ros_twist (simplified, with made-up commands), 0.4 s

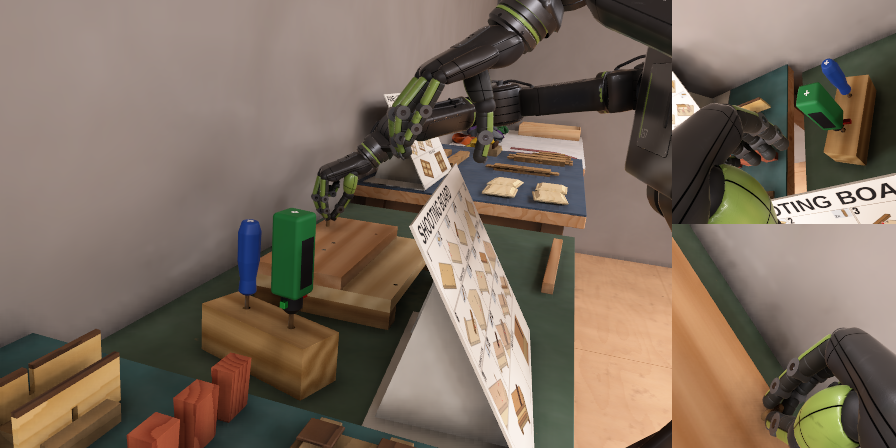R 660 -103 102, 14 4 -99, 92 35 15, 0, tips 14 38 124, 24 52 125, 6 53 125, -10 41 63, -21 39 57. L 441 396 321, 0 -1 -100, -98 -20 0, 72, tips 15 -3 125, 21 -91 126, 4 -90 125, -12 -91 122, -28 -93 108. Base. Camera 435 1088 408, 17 -95 -26, -98 -19 7

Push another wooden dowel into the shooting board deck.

right_twist: {linear: {x: -0.001, y: 0.000, z: 0.010}, angular: {x: 0.00, y: 0.00, z: 0.00}}
right_gripper: {position: 0.000}
right_thumb: {thumb_x: 0.000, thumb_y: 0.000, thumb_z: 0.000}
right_index: {index_x: 0.000, index_y: 0.000, index_z: 0.000}
right_middle: {middle_x: 0.000, middle_y: 0.000, middle_z: 0.000}
right_ring: {ring_x: 0.000, ring_y: 0.000, ring_z: 0.000}
right_little: {little_x: 0.000, little_y: 0.000, little_z: 0.000}
left_twist: {linear: {x: 0.000, y: 0.000, z: 0.000}, angular: {x: 0.00, y: 0.00, z: 0.00}}
left_gripper: {position: 0.072}
left_thumb: {thumb_x: 0.000, thumb_y: 0.000, thumb_z: 0.000}
left_index: {index_x: 0.000, index_y: 0.000, index_z: 0.000}
left_middle: {middle_x: 0.000, middle_y: 0.000, middle_z: 0.000}
left_ring: {ring_x: 0.000, ring_y: 0.000, ring_z: 0.000}
left_little: {little_x: 0.000, little_y: 0.000, little_z: 0.000}
cmd_vel: {linear: {x: 0.000, y: 0.000}, angular: {z: 0.000}}
